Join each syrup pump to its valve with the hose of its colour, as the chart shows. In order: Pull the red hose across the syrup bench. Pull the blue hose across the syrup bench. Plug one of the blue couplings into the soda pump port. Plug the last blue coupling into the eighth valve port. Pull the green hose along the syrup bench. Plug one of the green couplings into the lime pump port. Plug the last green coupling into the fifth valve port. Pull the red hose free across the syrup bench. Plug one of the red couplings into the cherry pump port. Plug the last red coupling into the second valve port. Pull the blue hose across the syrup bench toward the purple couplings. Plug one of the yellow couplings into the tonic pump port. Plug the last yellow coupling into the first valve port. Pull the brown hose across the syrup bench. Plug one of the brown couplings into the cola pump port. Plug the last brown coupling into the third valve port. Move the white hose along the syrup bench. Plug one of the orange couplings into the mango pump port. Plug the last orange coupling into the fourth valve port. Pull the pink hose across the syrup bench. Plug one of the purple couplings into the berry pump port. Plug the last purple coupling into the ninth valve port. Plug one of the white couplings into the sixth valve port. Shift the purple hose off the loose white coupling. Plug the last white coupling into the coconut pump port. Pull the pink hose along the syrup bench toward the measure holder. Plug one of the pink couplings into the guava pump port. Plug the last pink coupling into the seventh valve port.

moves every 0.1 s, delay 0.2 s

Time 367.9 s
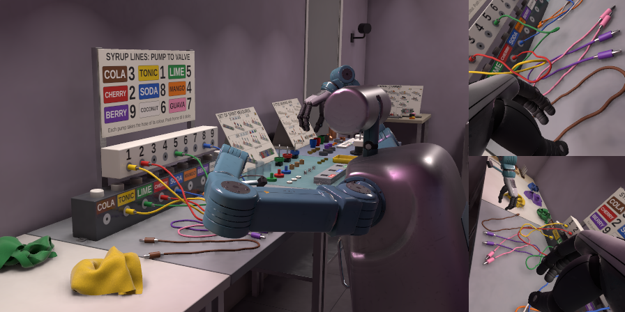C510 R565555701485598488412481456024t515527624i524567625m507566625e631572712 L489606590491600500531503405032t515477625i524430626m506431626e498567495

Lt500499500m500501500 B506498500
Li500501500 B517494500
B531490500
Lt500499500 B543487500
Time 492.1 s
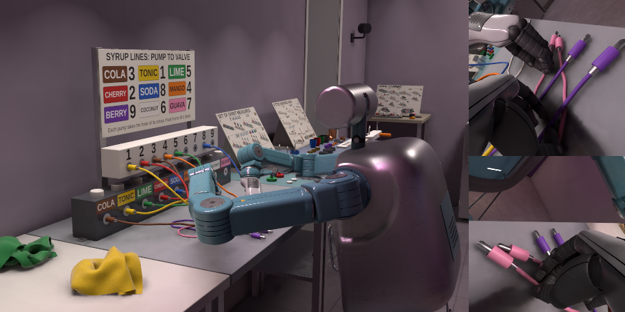C510 R515623652492600498505498400004t515538624i524556625m506556625e567593721 L492627637493600506448502415007t517469605i518437608m506457575e489589545

hold
Li500505500
Li500505500
Li500505500
Li501505500
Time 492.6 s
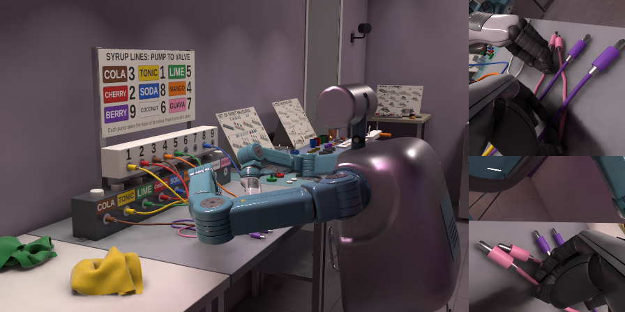C510 R515623652492600498505498400004t515538624i524556625m506556625e567593721 L492627637493600506448502415005t517469605i518442608m506457575e489589545

Li501505499
Li501505499
Li500505499
Lt500500501i500501500
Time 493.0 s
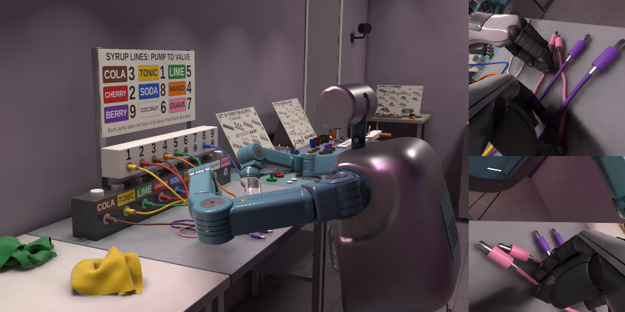C510 R515623652491600498505498400004t515538624i524556625m506556625e567593721 L492627637493600506448502415002t517469605i519448608m506457574e489589545

Lt501496500i501503498m500500498
L500503500t501492498i501506496m500500497
Lt501491497i501508495m500500497
Lt501492497i501509494m500500497
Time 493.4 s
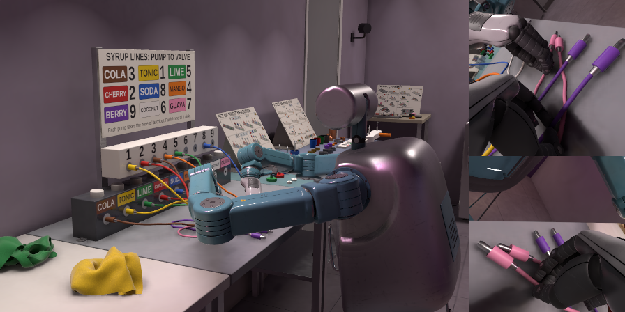C510 R514623652492600498505498400004t515538624i524556625m506556625e567593721 L492628637493600506448502415000t517468605i520450608m506457573e489589545

Lt501492497m500500497
Lm500500497
Li501510493m500500497
Lm500500497
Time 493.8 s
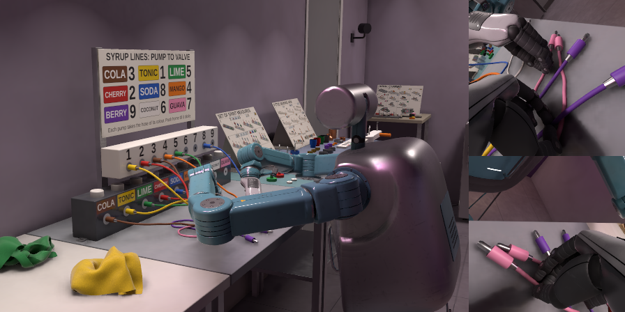C510 R514623652492600498505498400004t515538624i524556625m506556625e567593721 L492628637493600506448502415000t517465606i520450608m506457569e489589545

L500500500m500500497
L501491498t501492496m500500497
L502481493m500500497
Ri500499500 L504475480502500501500m500499498e503487478
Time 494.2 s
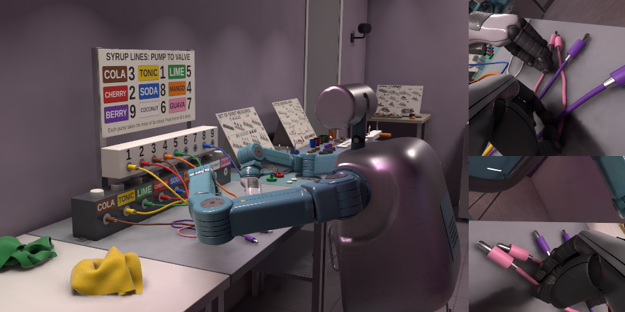C510 R514623653492600498505498400004t515538624i524556625m506556625e567593721 L492627637494600506448502415000t517465606i520450608m506457566e489588545

L506476466503500501500e508487463
L507476459504500501500m500499499
L508475459504500502500
L509472462505500502500
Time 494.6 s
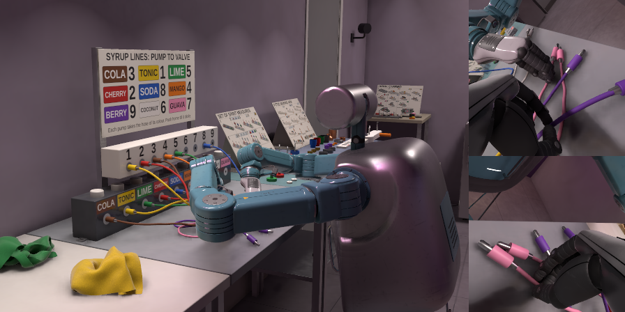C510 R514623652492600498505498400003t515538624i524556625m506556625e567593721 L494617627492599509448504415000t517465606i520450608m506456563e492583531

L509468465506500502500
L508464469508499503500
L508460474509499503500
L508457480509499503500
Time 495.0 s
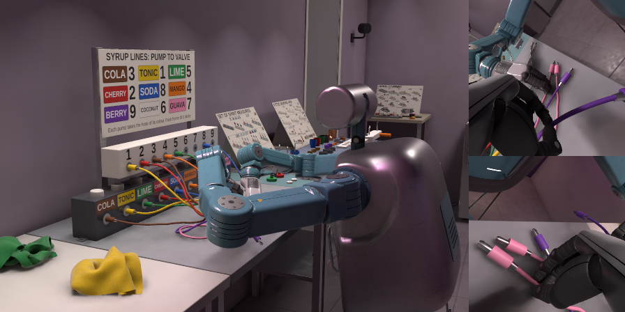C510 R514623652492600498505498400003t515538624i524555625m506556625e567593721 L497605611488598518448509415000t517465606i520450608m506455563e501580515

L507456484510499504500
Rm500499500 L507456486510499504500
L508455486511498504500e516490484
L508454489511498503500e513491487
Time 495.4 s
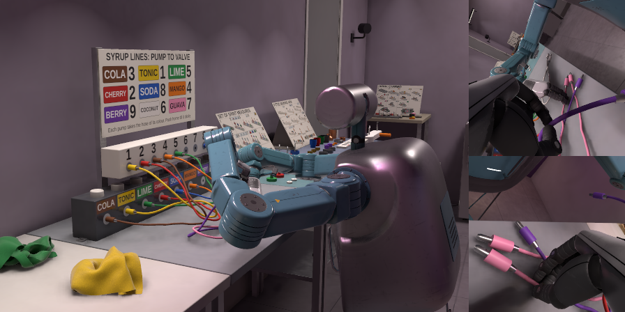C510 R514623653492600498505498400004t515537624i524555625m506557625e567593721 L500586603481593532449519416000t517465606i520450608m506455563e508576506

L508453491511498503500e509492491
L507454495511497502500
L507453499512497502500
L507452503513497502500
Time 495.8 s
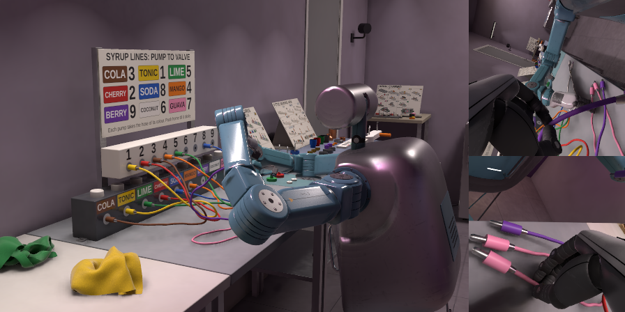C510 R514623652492600498505498400004t515537624i524555625m506556626e567593721 L504566599475585546450529418000t517465606i520450608m506455563e512572502

Rm501499499 L507452505513497501500
L507453507512497501500
Rm500498499 L507453509512497501500
L507452510513496500500e493484512
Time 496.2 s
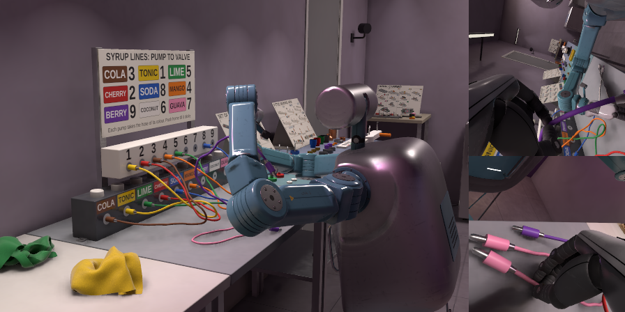C510 R514623652492600498505498400003t515537624i524555625m507556625e567593721 L507545601471575559453543423000t517465606i520450608m506455563e509568506

Rt500501500 L507452509513496500500
Ri500501500m500499500 L507453509513496500500
L507453509512496500500
L508453510512495500500
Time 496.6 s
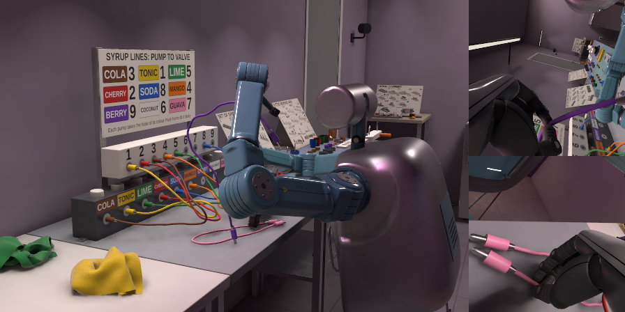C510 R514623652492600498505498400003t515537625i524555625m507555625e567593721 L510524605467564570457556429000t517465606i520450608m506455563e505561512

L508453510512495500500e498477515
L508453509513495500500e501476514
Rt501501500m499500500 L507453509512494500500e503476513
L507456509511494500500e504476514
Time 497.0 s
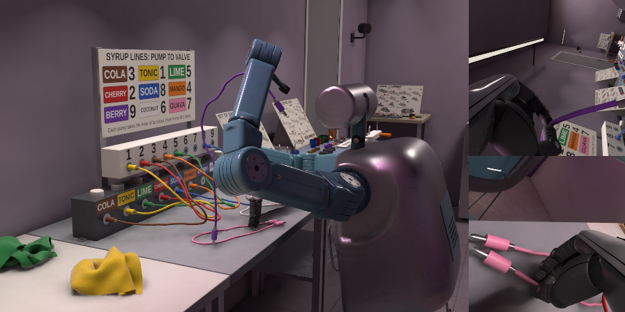C510 R514623653492600498505498400004t515537625i524556625m507556625e567593721 L513503610462551577462568437000t517465606i520450608m506455563e504551519

L506461508510495500500e504479513
L504476505507497500500e503488507
hold
hold
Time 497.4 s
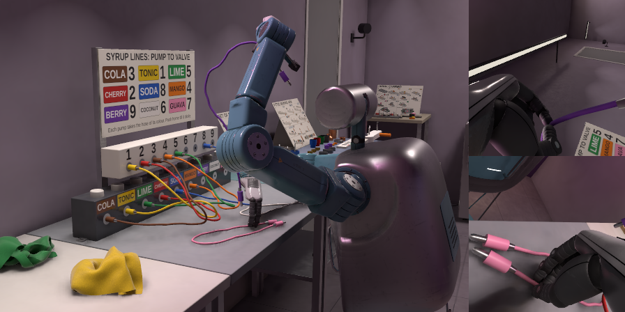C510 R514623653492600498505498400003t515538625i524556625m506556625e567593721 L515485613457540581467577445000t517465606i520450608m506455563e506542525

Rt500501499
L500500500
Rm501500500
hold
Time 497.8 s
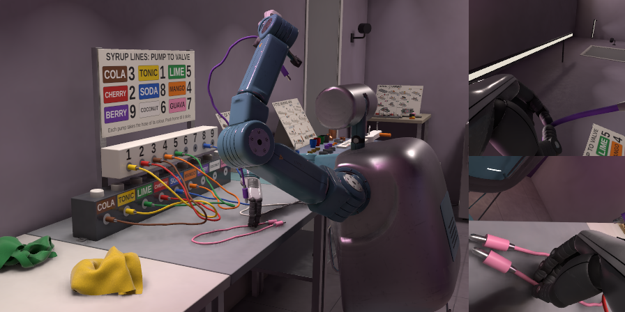C510 R514623653492600498505498400003t515538624i524556625m506556625e567593721 L515484614456538581467577446000t517465606i520450608m506455563e506542524

hold
hold
hold
hold
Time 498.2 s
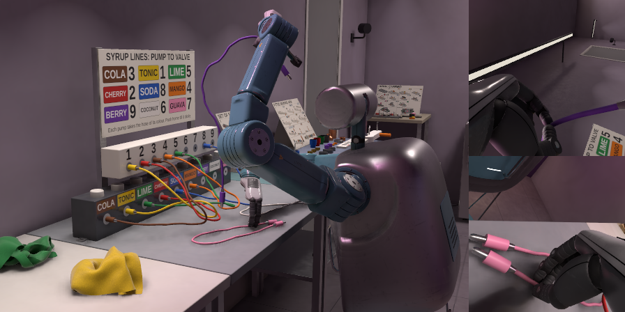C510 R514623653491600498505498400003t515538624i524556625m507556625e567593721 L515484613456538581467577446000t517465606i520450608m506455563e506542524

hold
Rt500500501
Rm499500500
hold
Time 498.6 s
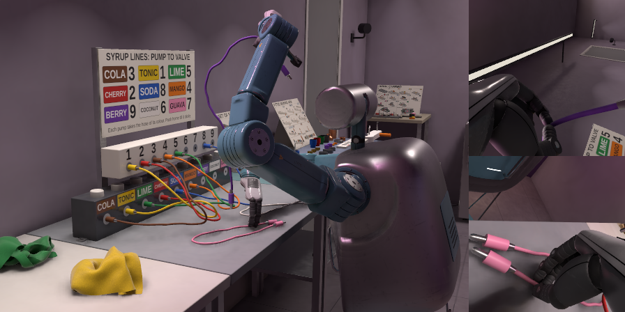C510 R514623653492600498505498400003t515538624i524556625m507556625e567593721 L515484614456538581467577446000t517465606i520450608m506455563e506542524

hold
hold
Rt500499500
hold
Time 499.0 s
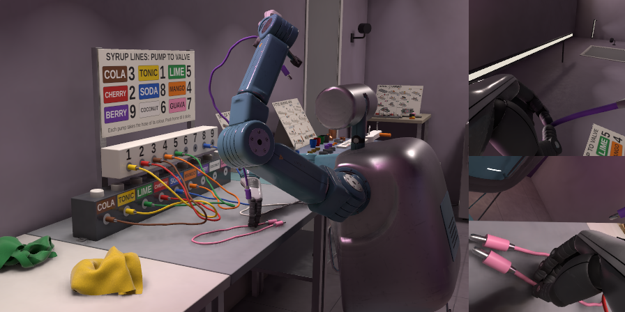C510 R514623653492600498505498400003t515538625i524556625m506556625e567593721 L515484614456538581467577446000t517465606i520450608m506455563e506542524

hold
hold
hold
hold
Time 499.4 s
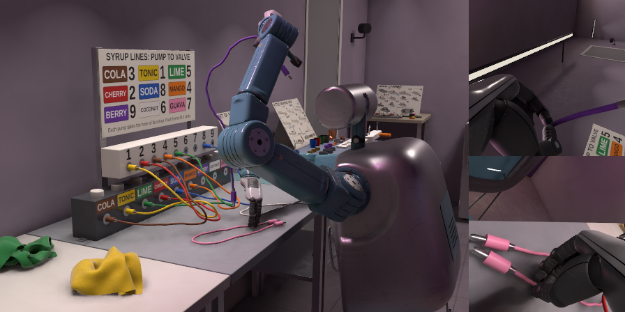C510 R514623653492600498505498400003t515538625i524556625m506556625e567593721 L515484613456538581467577446000t517465606i520450608m506455563e506542524

Rt499499499
hold
hold
Rm501500500
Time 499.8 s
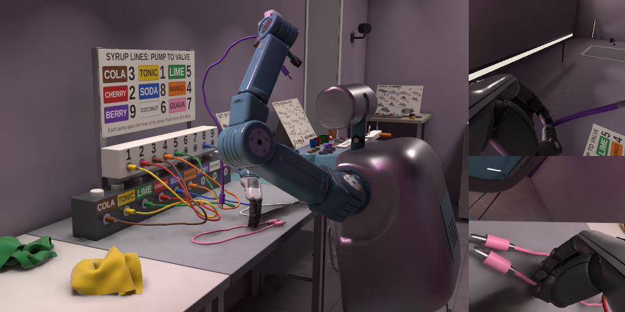C510 R514623653492600498505498400004t515538624i524556625m506556625e567593721 L515484614456538581467577446000t517465606i520450608m506455563e506542524

Rt501501501
hold
hold
hold
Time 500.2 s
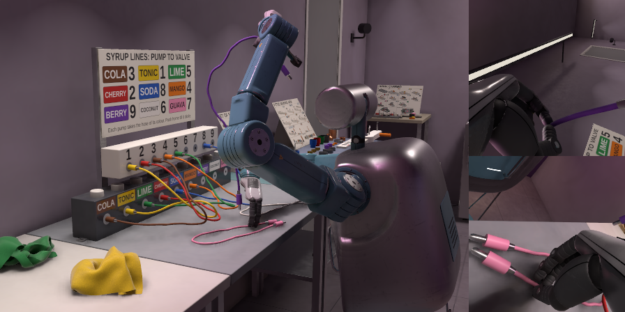C510 R514623653492600498505498400004t515537624i524556625m507556625e567593721 L515484613456538581467577446000t517465606i520450608m506455563e506542524

hold
hold
hold
Rt500500499
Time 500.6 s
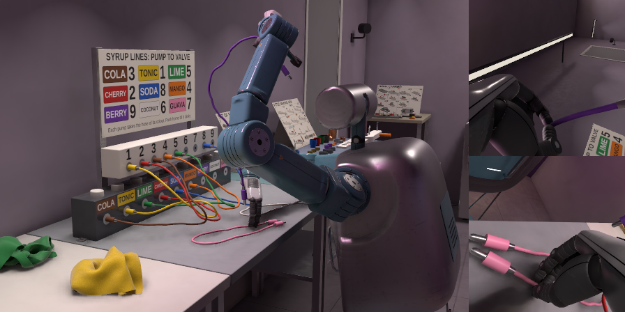C510 R514623653492600498505498400003t515538625i524556625m507556625e567593721 L515484614456538581467577446000t517465606i520450608m506455563e506542524

hold
hold
Rm499500500
hold
